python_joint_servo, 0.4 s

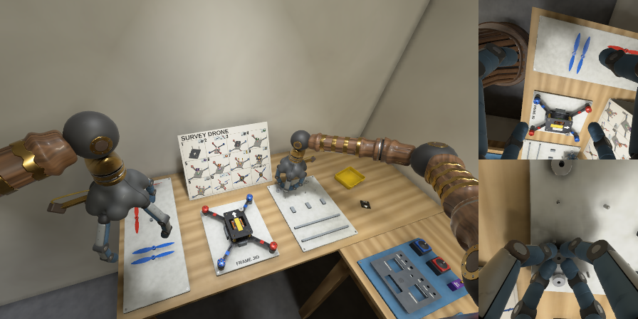R joints 52 76 -106 87 76 -73 -101, 712 -335 19, 0 0 -100, -77 64 0, 14, tips 0 -16 179, 17 0 179, 0 18 179, -17 0 179. L joints 70 93 -83 134 97 -93 -58, 495 292 320, 0 0 -100, 54 84 0, 150, tips 0 85 179, 85 0 179, 0 -85 179, -85 0 179. Torso joints 431. Base. Camera 116 170 852, 68 -28 -68, -33 -94 6
right.servo_j([0.901, 1.325, -1.853, 1.519, 1.328, -1.280, -1.759])
right.gripper.move(0.014)
right.move_thumb(0.000, -0.016, 0.179)
right.move_index(0.017, 0.000, 0.179)
right.move_middle(0.000, 0.018, 0.179)
right.move_ring(-0.017, 0.000, 0.179)
left.servo_j([1.215, 1.627, -1.451, 2.333, 1.690, -1.620, -1.018])
left.gripper.move(0.150)
left.move_thumb(0.000, 0.085, 0.179)
left.move_index(0.085, 0.000, 0.179)
left.move_middle(0.000, -0.085, 0.179)
left.move_ring(-0.085, 0.000, 0.179)
torso.move(0.431)
base.move(0.000, 0.000, 0.000)

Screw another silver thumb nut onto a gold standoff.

right.servo_j([0.906, 1.336, -1.844, 1.537, 1.335, -1.294, -1.759])
right.gripper.move(0.000)
right.move_thumb(0.000, -0.006, 0.174)
right.move_index(0.003, 0.000, 0.172)
right.move_middle(0.000, 0.004, 0.172)
right.move_ring(-0.006, 0.000, 0.173)
